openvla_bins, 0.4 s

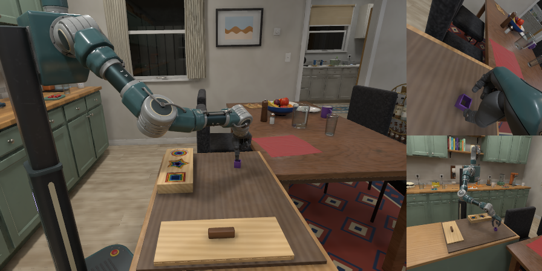R 149 82 1007, 3 94 34, 24 -33 91, 23, tips 15 20 124, 15 74 126, 6 43 74, -10 40 66, -21 39 59. Base. Camera 492, -2 -94 -34

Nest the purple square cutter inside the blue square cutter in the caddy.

129 147 136 128 130 129 54 128 130 128 129 126 128 128 128 128 128 128 128 128 128 128 128 128 128
